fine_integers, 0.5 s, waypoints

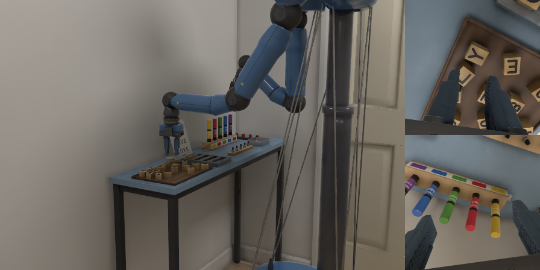R 372 -357 224, 29 -14 -95, -13 97 -19, 94. L 565 60 68, 0 0 -100, -100 1 0, 33. Base. Camera -67 2035 531, 24 -95 -18, -97 -24 0
37183,-35723,22393,-2304,28432,-2394,9400,56470,5996,6766,22034,-22341,52,3273,0,0,0

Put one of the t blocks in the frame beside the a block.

37187,-35722,22390,-2303,28435,-2399,9400,58612,11209,5127,23096,-21341,6,3273,-7,0,-2
